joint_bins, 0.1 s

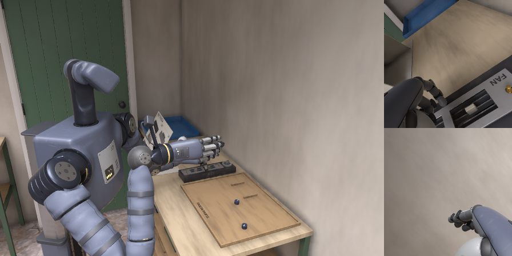R joints 44 15 -26 144 29 -80 105, 432 17 508, 21 97 -14, 98 -19 11, 96, tips 15 -12 123, 21 106 124, 4 106 125, -13 107 122, -28 104 102. L joints 10 31 32 78 -17 -95 83, 355 690 45, 8 5 -100, 53 -85 0, 34, tips 16 -13 113, 16 -80 115, 6 -45 63, -10 -42 56, -22 -42 51. Torso joints 774. Base. Camera 555 -852 871, -16 92 -35, 98 17 0

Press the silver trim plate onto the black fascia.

128 128 128 128 128 128 128 255 128 128 128 128 128 128 128 128 128 128 128 128 128 128 128 128 128 128 129 128 127 127 98 128 130 128 128 127 127 128 129 131 128 128 129 128 128 129 128 128 128 128
